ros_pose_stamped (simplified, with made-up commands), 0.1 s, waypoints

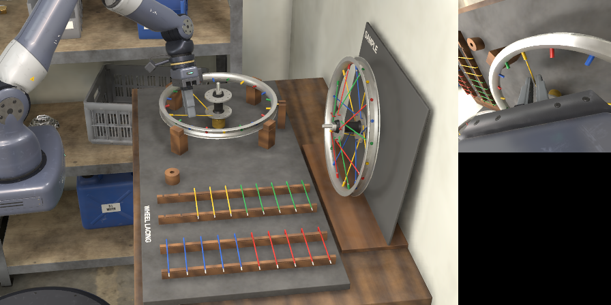R 510 161 85, 7 -42 -90, -17 89 -43, 9. Base. Camera 334 -1432 1036, 14 82 -56, 98 -17 0
pose: {position: {x: 0.5103, y: 0.1612, z: 0.0854}, orientation: {x: -0.092, y: 0.971, z: -0.218, w: 0.017}}
gripper: {position: 0.0090}
base: {forward: 0.0000, left: 0.0000, turn_left: 0.000}

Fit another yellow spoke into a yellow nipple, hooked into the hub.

pose: {position: {x: 0.5098, y: 0.1610, z: 0.0864}, orientation: {x: -0.089, y: 0.971, z: -0.219, w: 0.023}}
gripper: {position: 0.0143}
base: {forward: 0.0000, left: -0.0003, turn_left: 0.000}
